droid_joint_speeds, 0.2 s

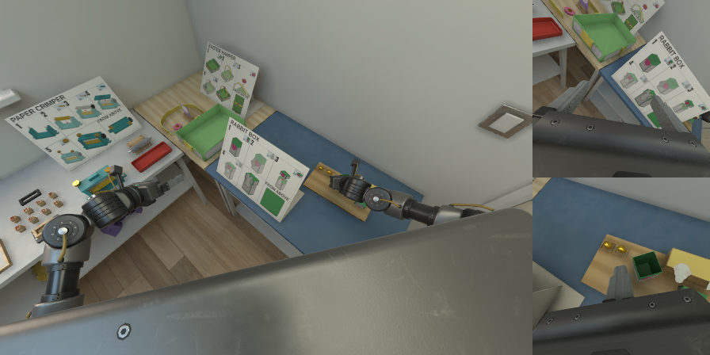R joints 10 49 -51 93 6 -46 -109, 500 -417 866, 65 -16 -74, -23 -97 1, 0. L joints 4 26 0 109 -55 -32 -113, 538 251 1024, 68 -46 -56, -31 -88 35, 110. Torso joints 945. Camera 117 -14 1625, 51 -11 -85, -21 -98 0

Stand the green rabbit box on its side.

[-0.33, 0.47, -0.03, 0.18, 0.23, 0.51, 0.00, 0.64, 0.01, 0.00, 0.00, -0.02, 0.00, 0.01, -0.01, 0.00, 0.000]
